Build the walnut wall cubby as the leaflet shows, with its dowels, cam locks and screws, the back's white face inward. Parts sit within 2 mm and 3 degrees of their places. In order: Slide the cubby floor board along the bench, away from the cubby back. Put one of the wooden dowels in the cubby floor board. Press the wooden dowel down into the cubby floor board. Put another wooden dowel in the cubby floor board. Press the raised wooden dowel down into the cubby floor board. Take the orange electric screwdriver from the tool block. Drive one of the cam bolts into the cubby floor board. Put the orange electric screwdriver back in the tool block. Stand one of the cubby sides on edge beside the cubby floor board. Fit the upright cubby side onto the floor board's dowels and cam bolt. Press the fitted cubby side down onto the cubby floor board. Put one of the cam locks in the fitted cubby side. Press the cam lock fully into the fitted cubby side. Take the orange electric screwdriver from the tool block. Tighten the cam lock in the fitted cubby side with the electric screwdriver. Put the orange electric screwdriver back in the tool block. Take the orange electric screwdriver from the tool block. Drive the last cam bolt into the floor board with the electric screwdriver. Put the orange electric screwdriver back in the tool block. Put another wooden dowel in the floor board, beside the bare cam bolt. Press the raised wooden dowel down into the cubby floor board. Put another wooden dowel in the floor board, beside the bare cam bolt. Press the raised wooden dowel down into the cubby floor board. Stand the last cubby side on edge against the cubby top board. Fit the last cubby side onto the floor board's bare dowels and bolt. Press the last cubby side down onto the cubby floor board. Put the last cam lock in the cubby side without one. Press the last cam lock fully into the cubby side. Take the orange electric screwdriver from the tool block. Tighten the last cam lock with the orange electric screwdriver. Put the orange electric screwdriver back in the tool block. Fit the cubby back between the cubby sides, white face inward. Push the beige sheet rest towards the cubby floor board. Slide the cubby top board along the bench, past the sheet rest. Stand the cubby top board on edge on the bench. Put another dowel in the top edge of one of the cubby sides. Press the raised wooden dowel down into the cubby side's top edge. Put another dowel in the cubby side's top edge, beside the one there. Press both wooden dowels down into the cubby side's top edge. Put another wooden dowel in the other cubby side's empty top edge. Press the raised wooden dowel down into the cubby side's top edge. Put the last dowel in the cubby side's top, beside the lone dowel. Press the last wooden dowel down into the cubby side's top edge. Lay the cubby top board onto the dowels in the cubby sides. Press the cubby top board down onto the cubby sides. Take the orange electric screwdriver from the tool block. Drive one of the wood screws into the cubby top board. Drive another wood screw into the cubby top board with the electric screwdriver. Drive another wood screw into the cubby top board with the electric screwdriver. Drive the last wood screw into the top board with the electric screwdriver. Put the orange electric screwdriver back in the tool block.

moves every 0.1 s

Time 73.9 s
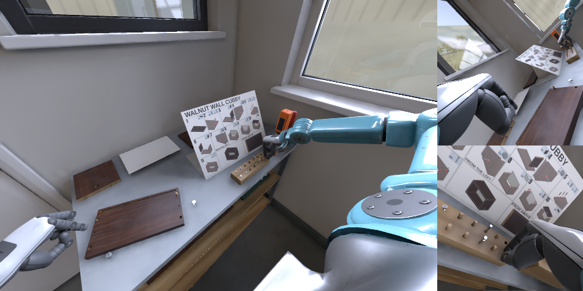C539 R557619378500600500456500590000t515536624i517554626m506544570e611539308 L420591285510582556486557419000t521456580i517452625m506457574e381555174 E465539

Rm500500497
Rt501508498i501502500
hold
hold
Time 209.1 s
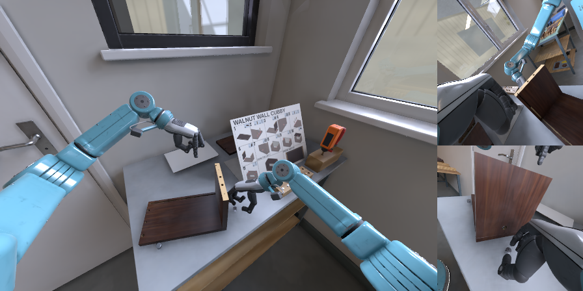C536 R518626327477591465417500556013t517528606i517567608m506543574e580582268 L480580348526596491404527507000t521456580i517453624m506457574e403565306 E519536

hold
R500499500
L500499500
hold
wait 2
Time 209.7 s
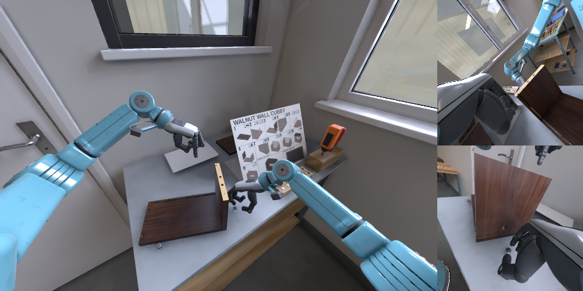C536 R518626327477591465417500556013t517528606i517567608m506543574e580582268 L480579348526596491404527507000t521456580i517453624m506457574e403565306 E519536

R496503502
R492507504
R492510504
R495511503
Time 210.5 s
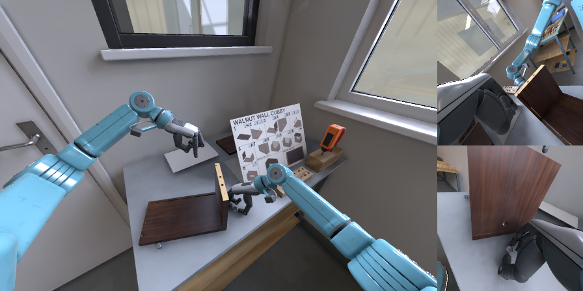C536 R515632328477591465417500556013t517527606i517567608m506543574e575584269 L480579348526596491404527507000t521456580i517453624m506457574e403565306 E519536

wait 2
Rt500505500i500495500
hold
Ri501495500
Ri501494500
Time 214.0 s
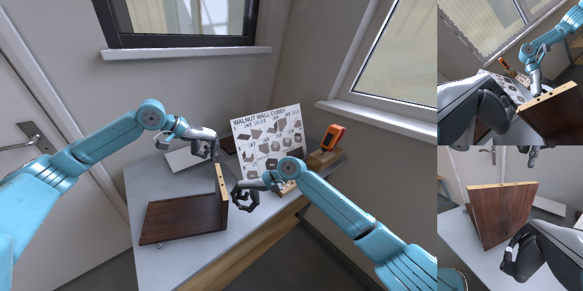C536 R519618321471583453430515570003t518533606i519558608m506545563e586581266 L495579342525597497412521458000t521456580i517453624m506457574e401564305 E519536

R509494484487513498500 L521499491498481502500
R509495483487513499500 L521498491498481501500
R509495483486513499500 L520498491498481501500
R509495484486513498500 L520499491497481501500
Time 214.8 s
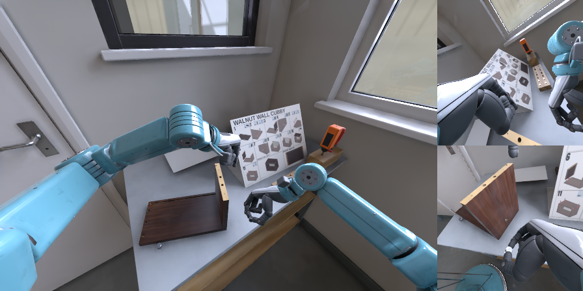C536 R525614308453564439462548579003t518533606i519558608m506545563e597582259 L513578335520598504447514416000t521456580i517453624m506457574e423564316 E519536

R500501500487513498500 L519499492497482502500
R500501499487513498500 L518498493498484502500
R500501499487513498500 L515499494499487501500
R500501499487514499500 L510500496500491501500
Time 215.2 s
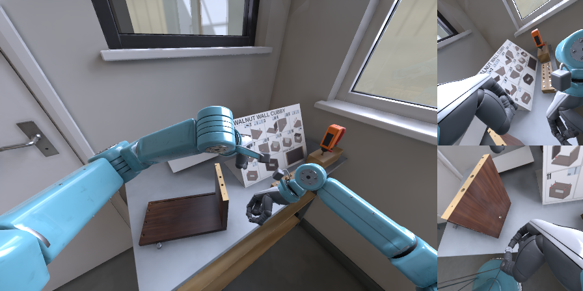C536 R524614308443553437479564574003t518533606i519558608m506545563e597582259 L520577332517598505468510406000t521456580i517453624m506457574e438563319 E519536

R500501500487514499500 L504500497
R500501499487513498500 L501499499500499500500
R500501499487513498500
R500501499487513498500
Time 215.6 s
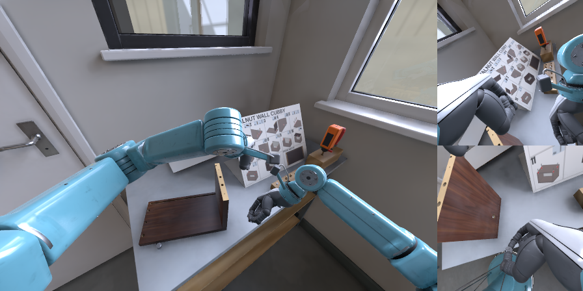C536 R524614308432543441494578563003t518533606i519558608m506545563e597582258 L521577331516598505472510405000t521456580i517453624m506457574e440563319 E519536

R500501499487513498500
R500501499487513498500
R500501498487513498500
R500501498486514498500
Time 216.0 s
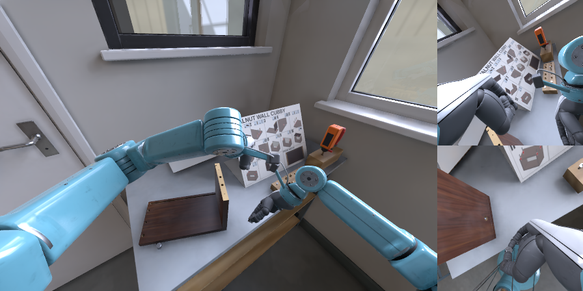C536 R524614307422534448508588547003t518533606i519558608m506545563e597582258 L521577331517598505471510405000t521456580i517453624m506457574e440563319 E519536

R500501498486514498500
R500501499487513498500
R500500498487513498500
R500500498487513498500
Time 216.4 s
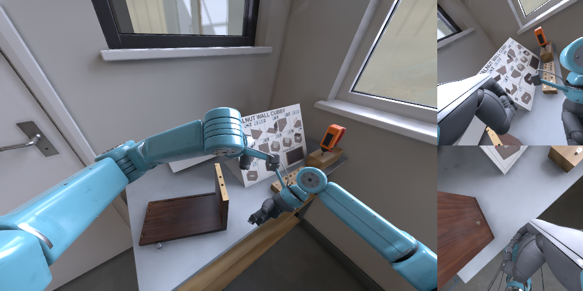C536 R523614307414527458518595526003t518533606i519558608m506545563e598583257 L521577331516598505471510405000t521456580i517453624m506457574e440563319 E519536

R500501498487513498500
R499501499487513498500e503499499
R499501499487513498500
R498501501487513499500
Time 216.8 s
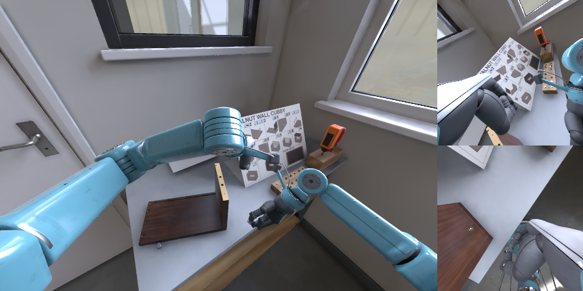C536 R523614307407523471523597503003t518533606i519558608m506545563e598583257 L521577331516599505471510405000t521456580i517453624m506457574e440563319 E519536

R495503506487513499500
R492505511487513498500
R490506514487513498500
R489506514487514498500
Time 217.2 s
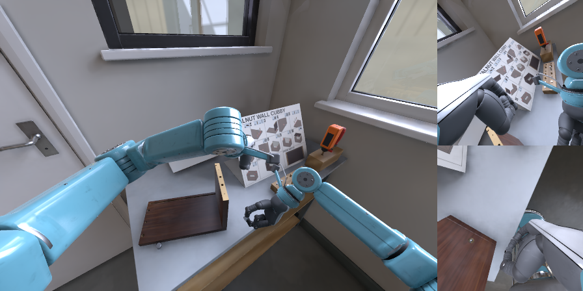C536 R520615311403521485524595480003t518533606i519558608m506545563e595583259 L521577331516598505471510405000t521456580i517453624m506457574e440563319 E519536

R490506514487514498500
R490505515487514498500
R490505515487513498500
R489505515487513498500
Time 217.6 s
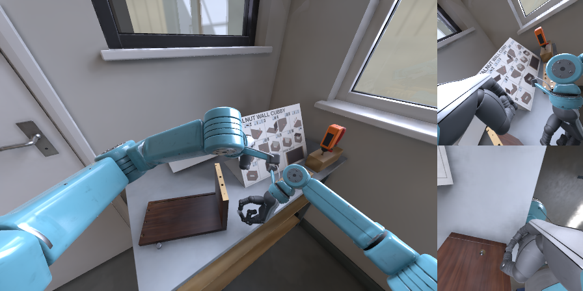C536 R515618318403522500520588457003t518533606i519558608m506545563e588583263 L521577331516599505471510405000t521456580i517453624m506457574e440563319 E519536

R489506514487513498500
R489505513488513498500
R489504510490511498500
R488503507493508499500
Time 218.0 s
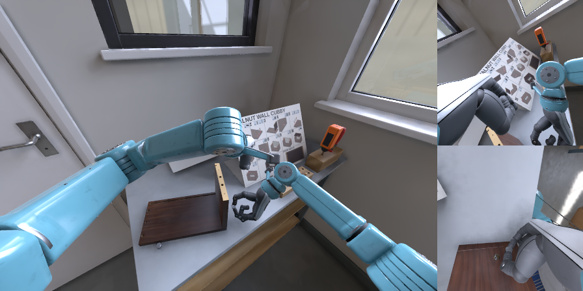C536 R511620324404526513513579440003t518533606i519558608m506545563e582583267 L521577331516599505471510405000t521456580i517453624m506457574e440563319 E519536

R489502503
R492501500
R495500499500500500500
hold
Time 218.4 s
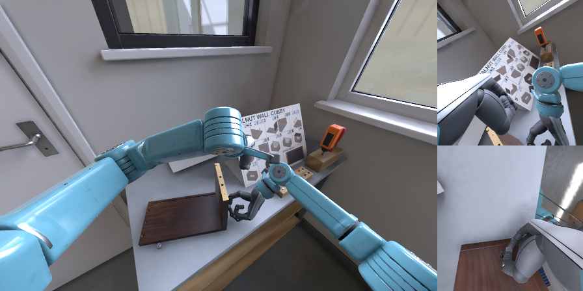C536 R507620324405527515512577437003t518533606i519558608m506545563e579583268 L521577331516598505471510405000t521456580i517453624m506457574e440563319 E519536

hold
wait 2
R498501502
R496502504
R495503505
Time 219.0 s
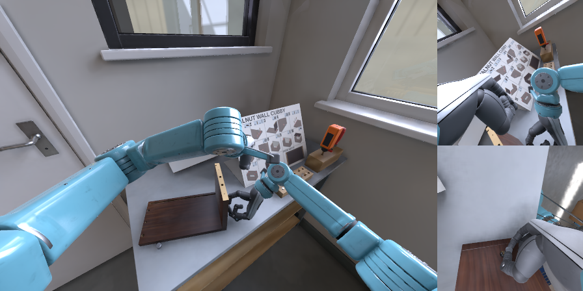C536 R506621325405527515511577437003t518533606i519558608m506545563e578583268 L521577331516598505471510405000t521456580i517453624m506457574e440563319 E519536

R495503504
R495502502
R496501501
hold
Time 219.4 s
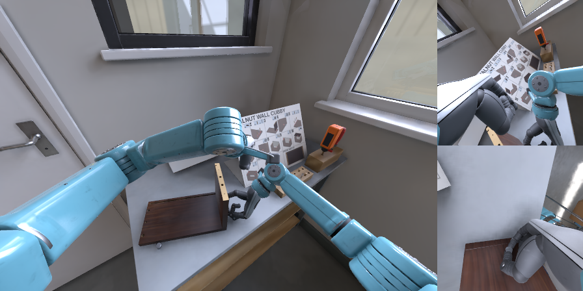C536 R504622326405527515512577437003t518533606i519558608m506545563e576583269 L521577331516598505471510405000t521456580i517453624m506457574e440563319 E519536

hold
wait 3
R499500500
R498500500
R498500500
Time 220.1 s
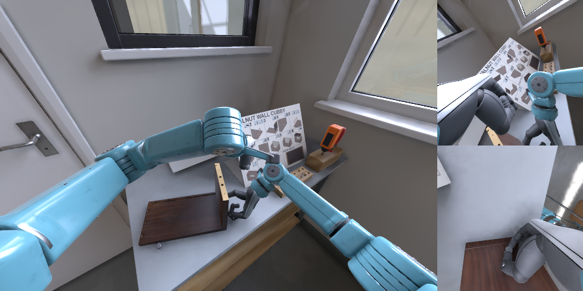C536 R504622326405527515512577437003t518533606i519558608m506545563e575583269 L521577331516598505471510405000t521456580i517453624m506457574e440563319 E519536

R498500499
R498500499
R498500500
R497500500
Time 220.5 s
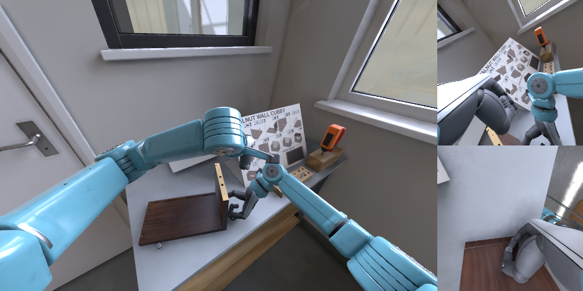C536 R503622326405527515512577437003t518533606i519558608m506545563e575583269 L521577331516598505471510405000t521456580i517453624m506457574e440563319 E519536

hold
R497500500
hold
hold
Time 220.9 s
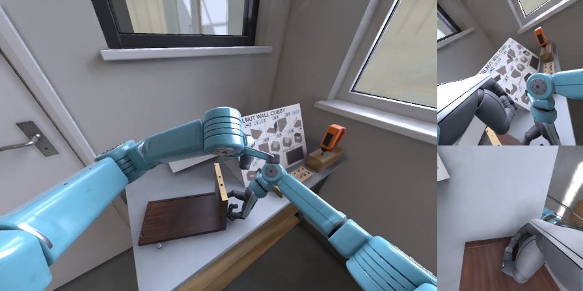C536 R502622326405527515512577437004t518533606i518558608m506545563e575583269 L521577331516598505471510405000t521456580i517453624m506457574e440563319 E519536

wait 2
Rt500503498i500497498
R500500500t500499500i500499500
Ri500501500
Rt500498500i500502500
Rt500498500i500503500
Rt500497500i500503500
Rt500496500i500504500
Rt500496500i500502500
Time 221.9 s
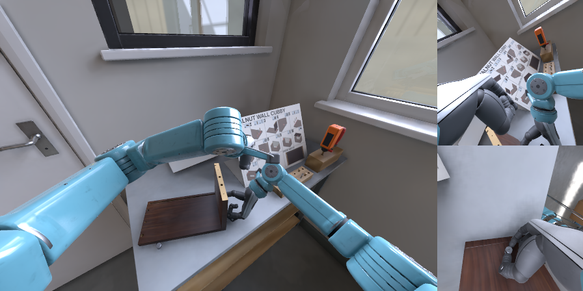C536 R502622326405527515512577437010t518529606i518563608m506545563e575583269 L521577331516598505471510405000t521456580i517453624m506457574e440563319 E519536

hold
R500499500
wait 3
Rt500501500
hold
hold
Rt500501500i500501500m500499503
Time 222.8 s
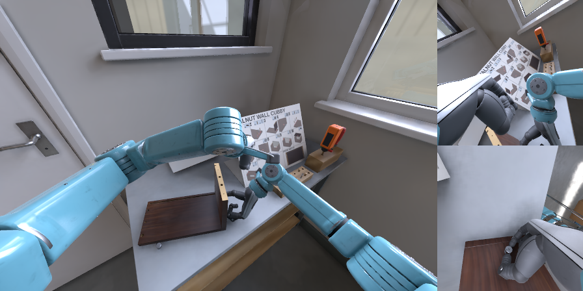C536 R502622326405527515511577437011t518528606i518563608m506545563e575583269 L521577331516598505471510405000t521456580i517453624m506457574e440563319 E519536

Rt500502500m500499506
Ri499501500
Rm500500506
Rm500499505
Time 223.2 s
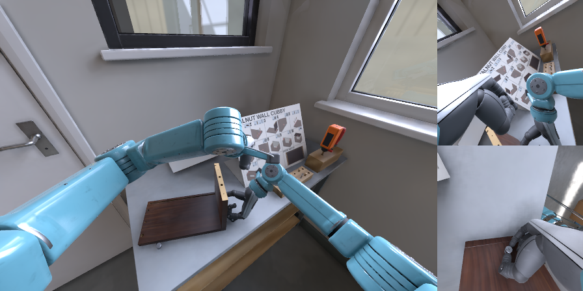C536 R502622326405527515512577437009t518530606i518564608m506544569e575583269 L521577331516598505471510405000t521456580i517453624m506457574e440563319 E519536

Rt500498500i500503500m500499504
Ri500504499m500500502
Rm500500502
Ri500501500
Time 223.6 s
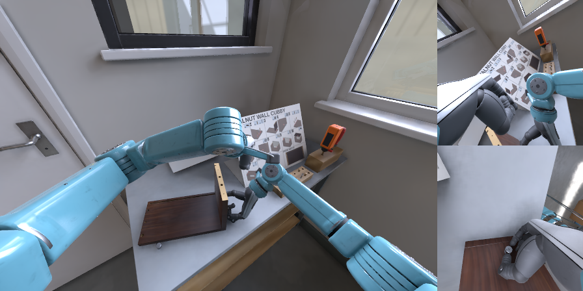C536 R502622326405527515512577437013t518528606i518568607m506543574e575583269 L521577331516598505471510405000t521456580i517453624m506457574e440563319 E519536

Rm500500501
hold
R502500501i500499500
R506500502
R509500502
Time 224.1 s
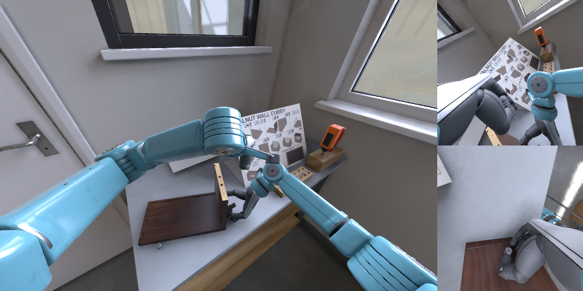C536 R503622326405527515512577437013t518528606i518567608m506543574e575583269 L521577331517598505471510405000t521456580i517453624m506457574e440563319 E519536

R511500502
R508499503499501501500
R504498503499502502500
R500497504499503503500
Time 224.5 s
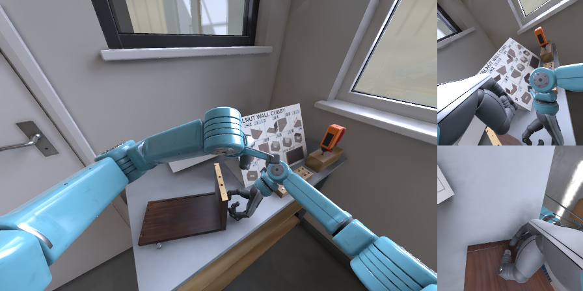C536 R507621328405526516510576436012t518528606i518567608m506543574e576582269 L521577331516598505471510405000t521456580i517453624m506457574e440563319 E519536

R499497504500503503500
R498497504500503503500
R499497503499503503500
R499497504499503504500
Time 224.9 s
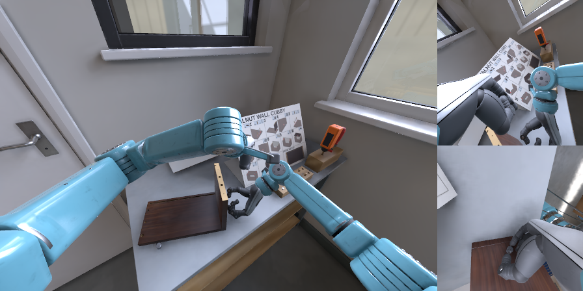C536 R506620329405522520503576435012t518528606i518567608m506543574e576583269 L521577331516598505471510405000t521456580i517453624m506457574e440563319 E519536

R499497504499503504500
R497498503500503503500
R496498502500502502500
R495499501
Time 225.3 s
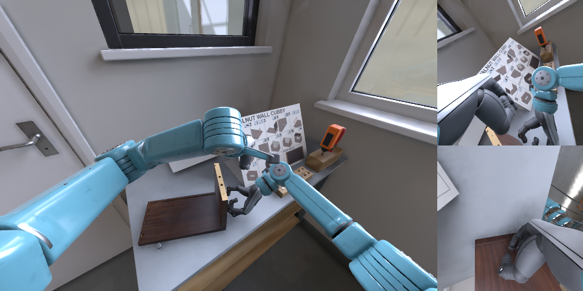C536 R505618331404517524497575434012t518528606i518567608m506543574e576584268 L521577331516598505471510405000t521456580i517453624m506457574e440563319 E519536

R494499500500501501500
R494500499
R493500499
R493500499i499501501
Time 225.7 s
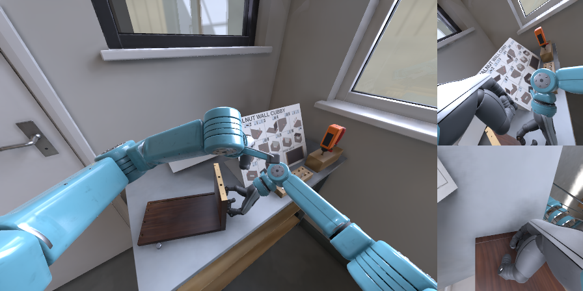C536 R503618331405517525496576435012t518528606i518566607m506543574e575584268 L521577331516599505471510405000t521456580i517453624m506457574e440563319 E519536

hold
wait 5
Ri499501501
hold
Ri499502501
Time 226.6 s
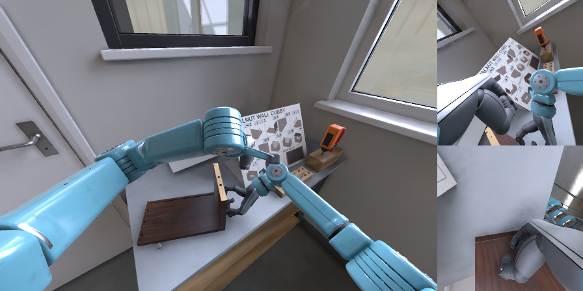C536 R502618331405517525496576435012t518528606i517566608m506543574e575584268 L521577331516598505471510405000t521456580i517453624m506457574e440563319 E519536

hold
hold
L494501493499499499500e493494501
L487501486498498498500e487490501
